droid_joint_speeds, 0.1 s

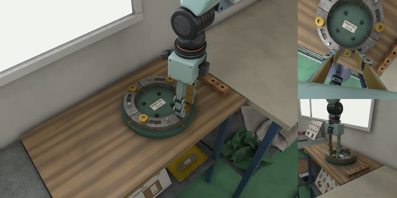R joints 83 37 126 0 18 169, 103 -605 900, 0 0 -100, -95 -31 0, 60. Torso joints 150. Base. Camera 554 -224 1585, -41 -53 -74, -76 65 -5

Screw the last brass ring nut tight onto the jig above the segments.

[0.00, -0.19, -0.01, 0.00, 0.20, 0.00, 0.66, 0.000, 0.000, 0.000, 0.00]
